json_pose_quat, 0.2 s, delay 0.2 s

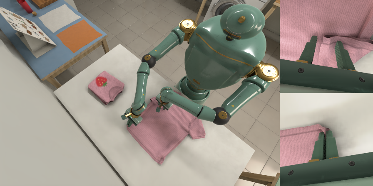R 738 -135 20, 50 0 -86, 0 -100 0, 3. L 480 -61 21, 0 -1 -100, -4 -100 1, 38. Base. Camera 807 65 948, -28 -31 -91, -70 71 -2
{"right": {"position": [0.738, -0.135, 0.020], "rotation": [0.001, -0.965, 0.000, -0.261], "gripper": 0.003}, "left": {"position": [0.480, -0.061, 0.021], "rotation": [0.006, 1.000, -0.022, 0.002], "gripper": 0.038}, "base": [0.000, 0.000, 0.000]}

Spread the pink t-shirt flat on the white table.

{"right": {"gripper": 0.001}, "left": {"position": [0.480, -0.060, 0.015]}}
